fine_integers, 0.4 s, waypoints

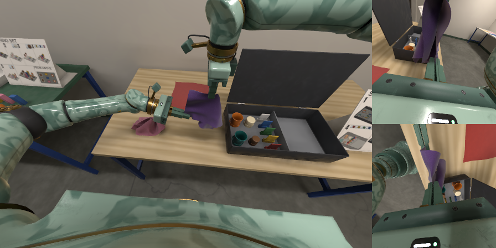R 442 -50 329, 0 0 -100, 100 -3 0, 2. L 437 29 218, -6 -97 -22, -100 6 0, 2. Base. Head 5 55. Camera 124 6 605, 57 5 -82, 9 -100 0
44241,-5046,32932,22485,21873,-5,211,43656,2897,21782,13204,-14032,10497,177,0,0,0,858,9607

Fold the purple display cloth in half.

44200,-5050,32964,22492,21838,-26,519,43891,6236,24893,13848,-14557,10131,0,11,43,-7,846,9601
